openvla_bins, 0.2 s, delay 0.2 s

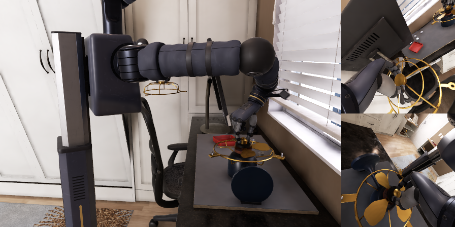R 264 94 872, 2 97 24, -92 11 -36, 10, tips 16 30 124, 15 65 125, 7 45 63, -10 43 56, -22 42 51. L -51 -184 1351, 1 97 23, -100 0 8, 33, tips 15 -24 124, 23 -71 126, 7 -72 125, -10 -43 56, -22 -42 51. Base. Camera 454, -2 -97 -23

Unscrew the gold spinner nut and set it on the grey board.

128 127 127 129 97 121 0 128 127 128 128 129 128 128 128 128 128 128 128 128 128 128 128 128 128 128 128 128 46 128 128 128 128 128 128 128 128 128 128 128 128 128 128 128 128 128 128
